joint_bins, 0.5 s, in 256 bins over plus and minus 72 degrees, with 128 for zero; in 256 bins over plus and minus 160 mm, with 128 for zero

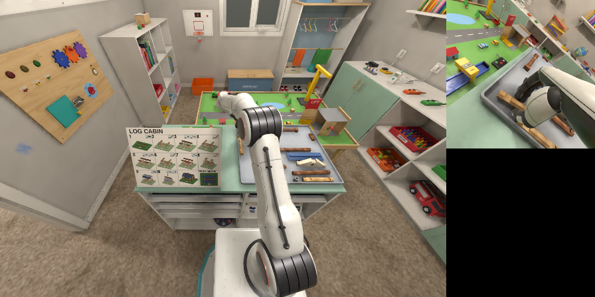R joints -13 45 71 -64 84 84, 751 17 31, 0 0 -100, 16 -99 0, 29, tips 21 41 177, 34 92 178, 9 92 178, -14 57 94, -31 56 85. Torso joints 427. Base. Head 0 48. Camera 21 157 692, 67 0 -74, 0 -100 0

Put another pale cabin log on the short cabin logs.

128 128 128 128 128 128 8 128 134 128 128 120 128 128 121 128 128 128 128 128 128 128 128 128 128 128 128 128
